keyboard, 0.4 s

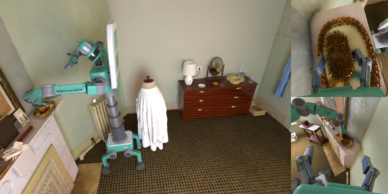R -873 533 1618, -36 45 -81, -82 25 51, 116. L -1084 809 1310, -4 85 53, 100 0 8, 80. Base. Camera 1236, -4 51 86, 100 8 0

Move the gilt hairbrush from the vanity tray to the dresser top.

L> f6 w2 x40
